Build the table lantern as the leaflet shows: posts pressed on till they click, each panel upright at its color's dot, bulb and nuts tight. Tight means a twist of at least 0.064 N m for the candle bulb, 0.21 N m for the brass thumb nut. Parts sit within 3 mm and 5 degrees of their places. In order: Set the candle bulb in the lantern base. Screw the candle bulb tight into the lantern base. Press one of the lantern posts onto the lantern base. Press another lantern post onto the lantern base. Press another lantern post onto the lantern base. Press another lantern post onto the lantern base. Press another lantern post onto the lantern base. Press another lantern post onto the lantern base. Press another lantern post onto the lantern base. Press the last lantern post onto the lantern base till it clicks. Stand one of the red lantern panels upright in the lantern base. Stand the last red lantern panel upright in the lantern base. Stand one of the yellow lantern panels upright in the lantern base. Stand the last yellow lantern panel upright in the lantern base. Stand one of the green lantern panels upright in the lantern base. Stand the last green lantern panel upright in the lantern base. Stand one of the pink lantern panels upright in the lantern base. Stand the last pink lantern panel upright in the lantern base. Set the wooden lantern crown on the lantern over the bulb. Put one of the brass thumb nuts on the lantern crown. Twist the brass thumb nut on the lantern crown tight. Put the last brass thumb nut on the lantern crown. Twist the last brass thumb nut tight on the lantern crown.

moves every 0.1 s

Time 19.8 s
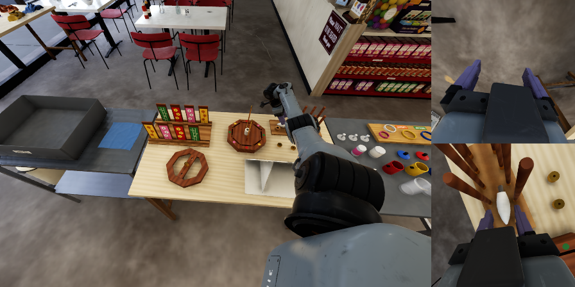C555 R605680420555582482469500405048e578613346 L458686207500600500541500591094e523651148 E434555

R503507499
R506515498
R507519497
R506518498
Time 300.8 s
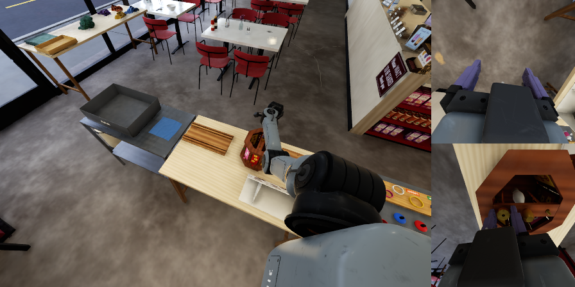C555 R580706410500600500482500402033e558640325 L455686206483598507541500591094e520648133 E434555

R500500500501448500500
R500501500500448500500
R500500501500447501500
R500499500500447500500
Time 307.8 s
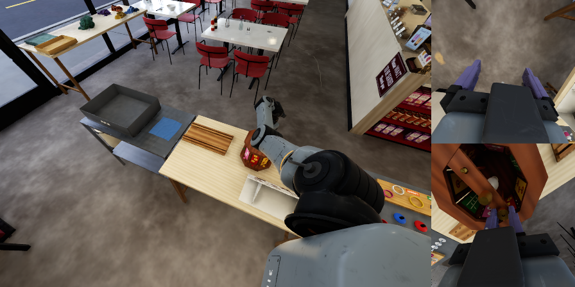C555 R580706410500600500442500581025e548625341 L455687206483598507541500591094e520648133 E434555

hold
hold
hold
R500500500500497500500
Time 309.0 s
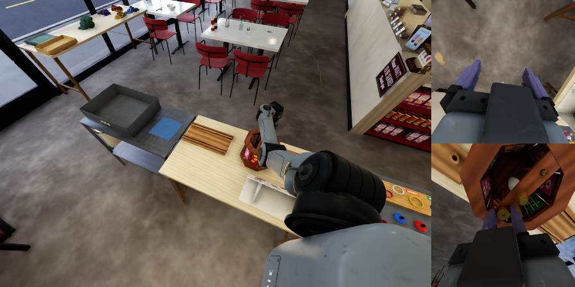C555 R580706410501600499413500450033e555636330 L455687206483598507541500591094e520648133 E434555

R500500500500448501500
R500500500500447501500
R500500500501448500500
R500500500501448500500
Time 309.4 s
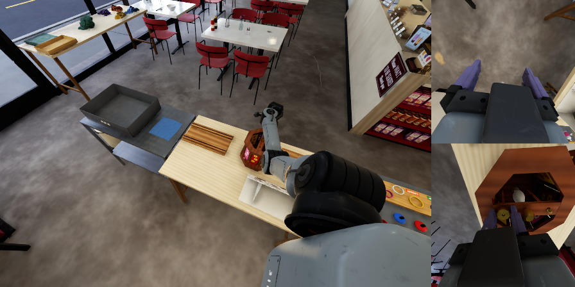C555 R580706410501600500477500403033e558640325 L455687206483598507541500591094e520648133 E434555

R500500500500447501500
R501500501500447501500
R501500501500448500500
R500500500500448500500
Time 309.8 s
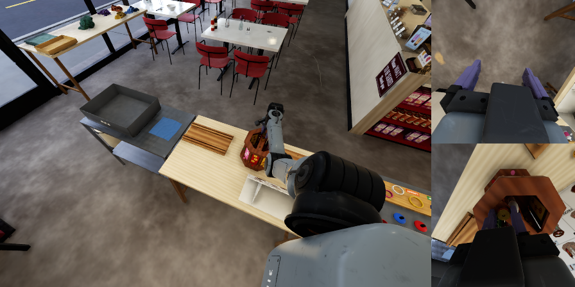C555 R580706410500600500556500417033e561642322 L455687206483598507541500591094e520648133 E434555

R500500499500447500500
R500500500500448500500
R499500500500448501500
R500500500500448501500
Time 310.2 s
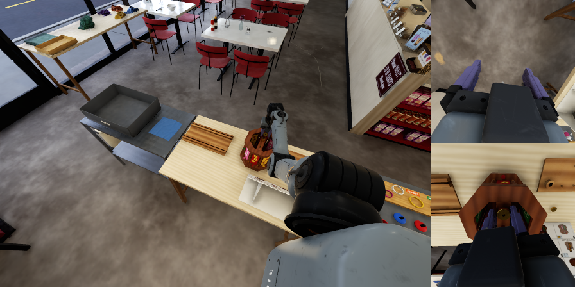C555 R580706410500600500599500484033e563642322 L455687206483598507541500591094e520648133 E434555

R501500500500447500500e512494506
R500500500500447500500
R500500501500447500500
R500500500500448500500
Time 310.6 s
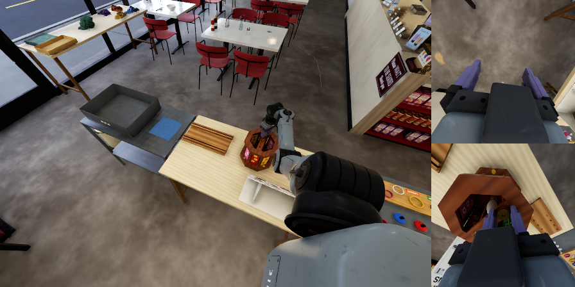C555 R580706410500600500579499561033e569639325 L455687206483598508541500591094e520648133 E434555

R500500500500448500500
R500500500499447500500
R500499500499448500500
R500499500500448501500
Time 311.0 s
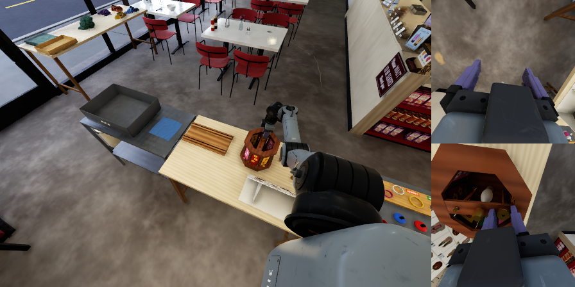C555 R580706410501600500509500600033e575633329 L455687206483598508541500591094e520648133 E434555

R500500500500448501500
R500500500499448500500
R500500500499447500500
R500500500500447501500
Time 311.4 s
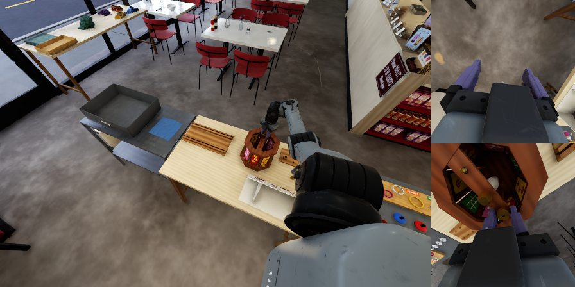C555 R580706410500600500433501575033e581625335 L455687206483598508541500591094e520648133 E434555

R501500500500447501500e507489506
R500500500500451500500
R499500500500470500500
hold
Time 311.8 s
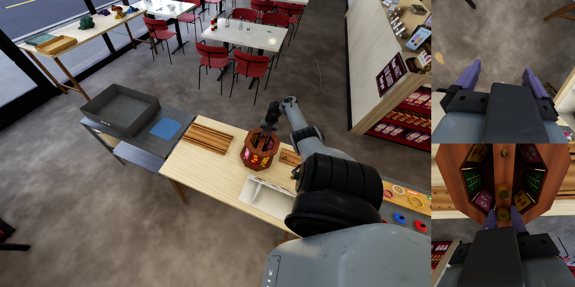C555 R580706410500600500404500526033e583621337 L455687206483598507541500591094e520648133 E434555

hold
hold
R500500500500500500467
hold
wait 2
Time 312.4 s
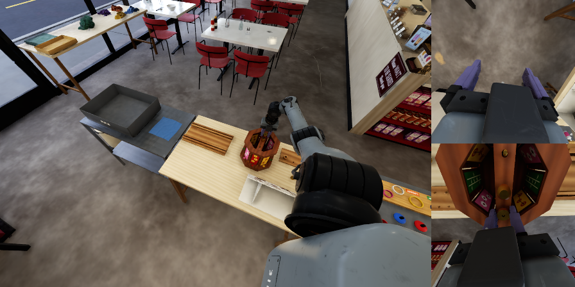C555 R580706410500600500404500526026e584621337 L455687206483598507541500591094e520648133 E434555

hold
hold
R500500500500513500500
R500500500500535500500
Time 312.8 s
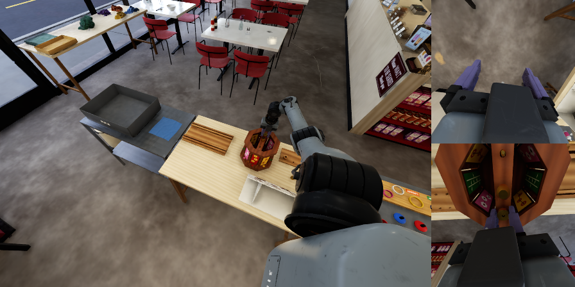C555 R580706410500600500406500534026e583622337 L455687206483598507541500591094e520648133 E434555

R500500500500549500500
R500499500500554500500e492515491
R500499500500554500500
R500500501500554500500
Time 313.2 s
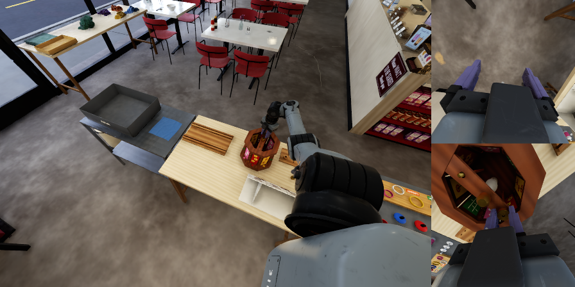C555 R580706410500600500458500591026e580627333 L455686206483598507541500591094e520648133 E434555

R500500501500554500500e486517488
R500500500500554500500
R500500500500554500500
R500500500500554500500
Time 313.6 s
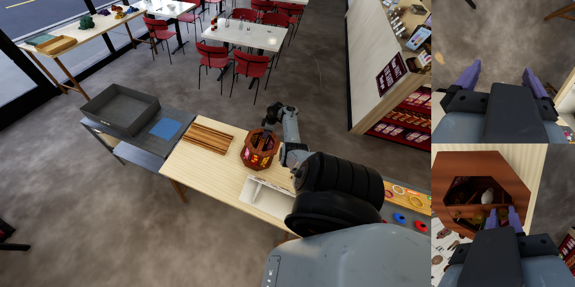C555 R580706410500600500540500592025e574634328 L455687206483598507541500591094e520648133 E434555

R500500500500554500500
R500500500500555500500
R500500500500555500500
R500500500500554500500
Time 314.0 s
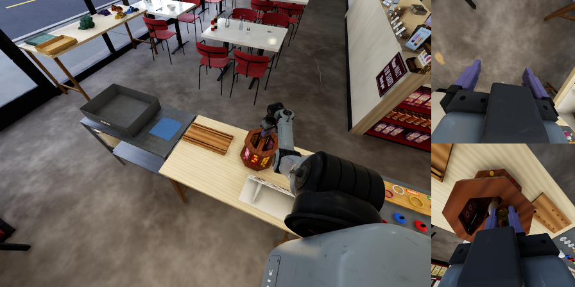C555 R580706410500600500595500531025e568639324 L455687206483598507541500591094e520648133 E434555

R499500500500554500500
R499500500500554500500
R499500500500554500500
R499500500500554500500
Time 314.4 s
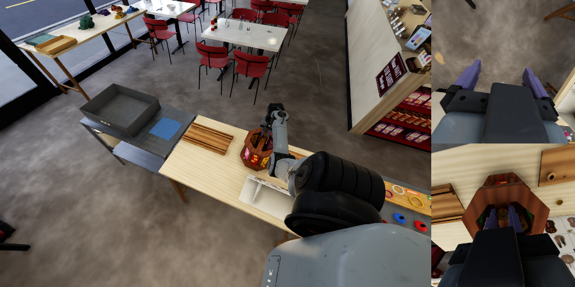C555 R580706410500600500587500450025e563642322 L455687206483598507541500591094e520648133 E434555

R499500500500554500500
R499500500500554500500
R499500500500554500500
R499500500500554500500
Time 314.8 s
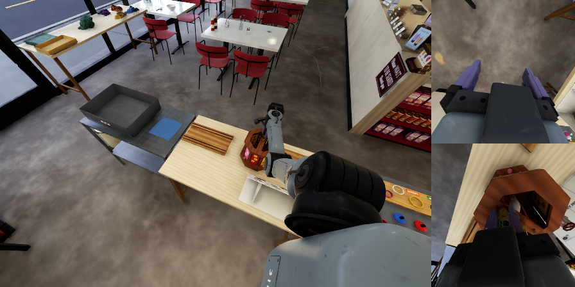C555 R580706410500600500521500402025e560642323 L455687206483598507541500591094e520648133 E434555

R499500500500554500500
R498500500500554500500
R499500501500553500500
R499500501500554500500e493493510
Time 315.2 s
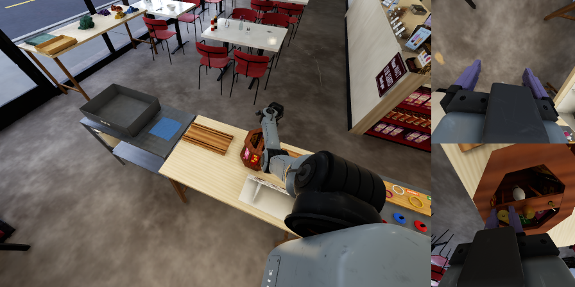C555 R580706410500600500442500418025e557639327 L455687206483598507541500591094e520648133 E434555

R499500501500554500500
R499500501500554500500
R499500501500554500500
R499500501500554500500
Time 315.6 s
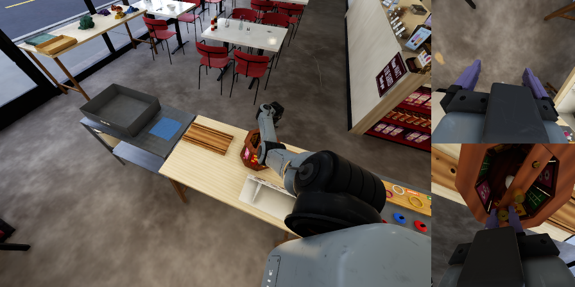C555 R580706410500600500401500489025e553635332 L455687206483598507541500591094e520648133 E434555

R499500501500554500500
R500500501500554500500e491484515
R500500501500542500500
R500500501500520499500
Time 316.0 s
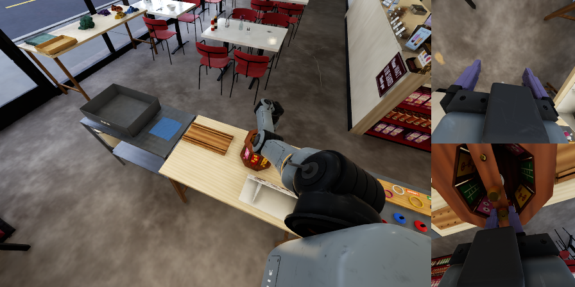C555 R580706410500600500420500560025e550628339 L455687206483598508541500591094e520648133 E434555

hold
hold
R500499501500499500515
R500499501500499500508
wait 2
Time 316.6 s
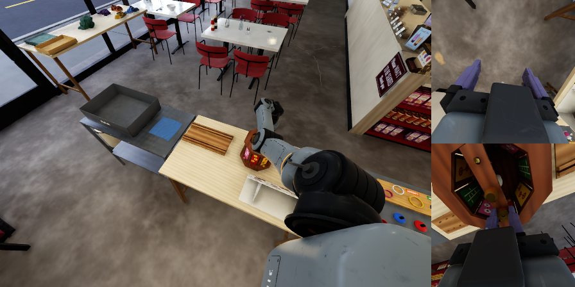C555 R580706410499600500423500564029e549628339 L455687206483598507541500591094e520648133 E434555

hold
hold
R501500500500496500500
R501500500500477500500
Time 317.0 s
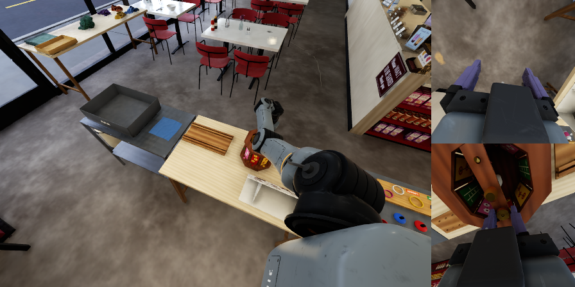C555 R580706410499600500421500562033e550628339 L455687206483598507541500591094e520648133 E434555

R500501500500457499500
R500501499500449500500e508518483
R500501499500447500500
R500500500500447500500
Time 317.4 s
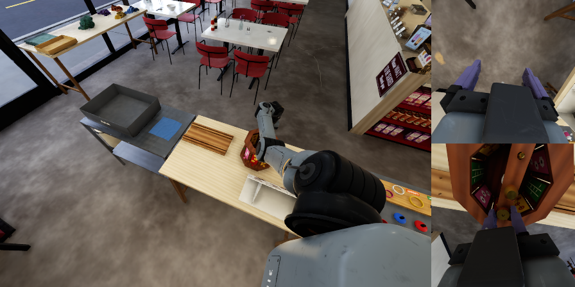C555 R580706410501600500400501493033e553634333 L455686206483598507541500591094e520648133 E434555

R499500500500447501500
R500500500500447501500
R501500500500447500500
R500500500501448500500
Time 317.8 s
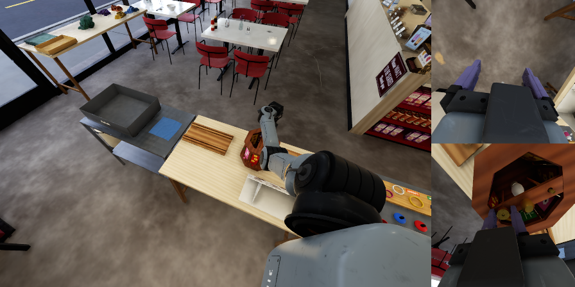C555 R580706410501600499437500422033e557639327 L455686206483598507541500591094e520648133 E434555

R500500500501448501500
R500500500500447501500
R500500500500447500500
R500500500500448500500
